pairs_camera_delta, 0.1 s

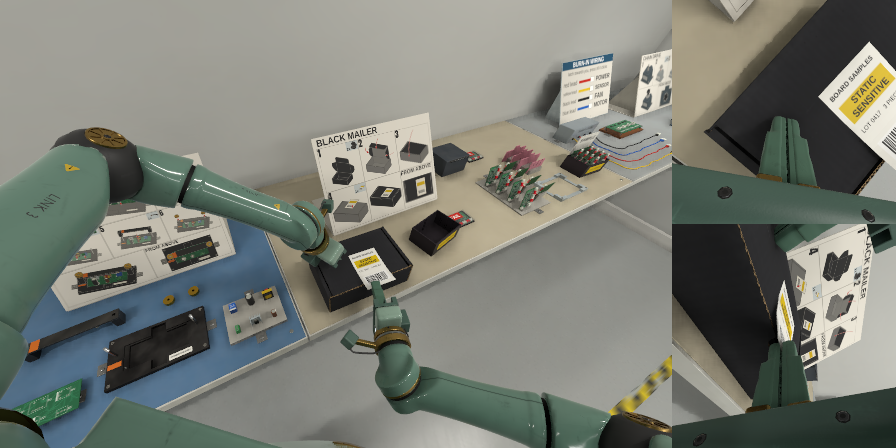R 95 150 623, -9 -59 81, -7 -80 -59, 0. L -13 86 676, 26 40 88, 80 42 -43, 0. Base. Camera 634, 0 -70 -72

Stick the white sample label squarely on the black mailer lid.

R: position x=-1 y=-8 z=-5 rotation rx=-2.5 ry=+0.7 rz=-0.7 grip=-1 | L: position x=+0 y=+1 z=+1 rotation rx=-0.1 ry=-0.1 rz=+0.0 grip=+5 | base forward=+0 left=+0 turn_left=+0.0
